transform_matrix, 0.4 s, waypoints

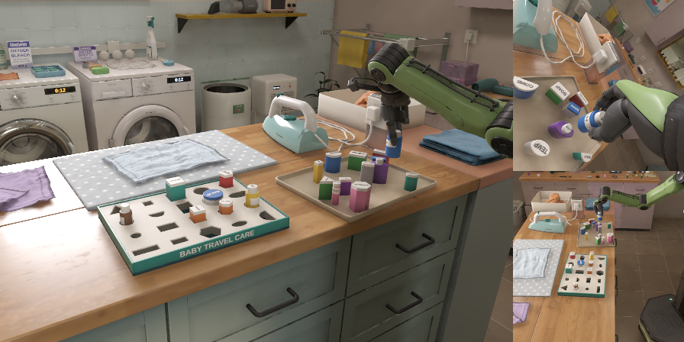R 466 -514 120, -22 -6 -97, 31 -95 -1, 31, tips 15 23 124, 24 69 125, 6 70 125, -10 41 59. Base. Camera 97 532 467, 56 -73 -39, -79 -61 2
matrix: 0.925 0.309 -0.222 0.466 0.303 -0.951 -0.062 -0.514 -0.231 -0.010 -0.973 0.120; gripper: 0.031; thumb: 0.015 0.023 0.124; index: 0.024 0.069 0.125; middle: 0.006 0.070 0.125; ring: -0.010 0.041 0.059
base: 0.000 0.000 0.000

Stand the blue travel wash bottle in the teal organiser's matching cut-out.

matrix: 0.796 0.548 -0.259 0.526 0.563 -0.826 -0.016 -0.466 -0.223 -0.133 -0.966 0.135; gripper: 0.016; thumb: 0.016 0.034 0.122; index: 0.023 0.062 0.124; middle: 0.006 0.065 0.124; ring: -0.010 0.042 0.057
